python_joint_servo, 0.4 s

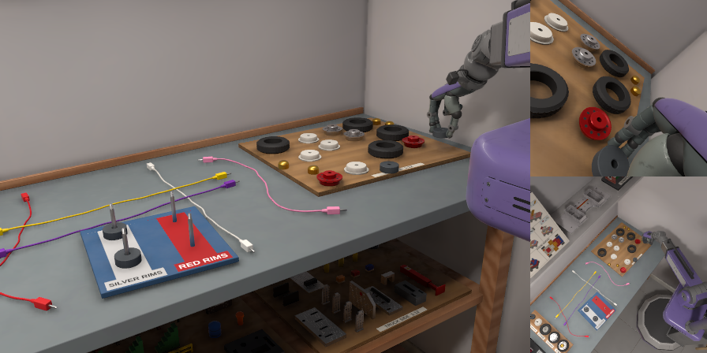R joints 39 76 71 23 -45 -40, 578 -346 62, 0 0 -100, 98 -20 0, 33, tips 15 22 122, 24 71 123, 6 70 123, -8 29 71, -16 30 61. Torso joints 714. Base. Camera -196 693 447, 77 -52 -37, -57 -82 -3
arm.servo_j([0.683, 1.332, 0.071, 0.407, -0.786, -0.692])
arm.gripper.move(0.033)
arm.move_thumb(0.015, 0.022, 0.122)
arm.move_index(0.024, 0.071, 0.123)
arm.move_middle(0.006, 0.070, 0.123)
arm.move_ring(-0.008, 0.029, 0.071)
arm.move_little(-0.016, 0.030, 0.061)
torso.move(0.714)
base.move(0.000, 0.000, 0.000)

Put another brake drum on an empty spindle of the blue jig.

arm.servo_j([0.523, 1.379, 0.061, 0.309, -0.793, -0.516])
arm.gripper.move(0.020)
arm.move_thumb(0.015, 0.027, 0.121)
arm.move_index(0.023, 0.065, 0.122)
arm.move_middle(0.006, 0.067, 0.122)
arm.move_ring(-0.008, 0.029, 0.065)
arm.move_little(-0.016, 0.030, 0.058)
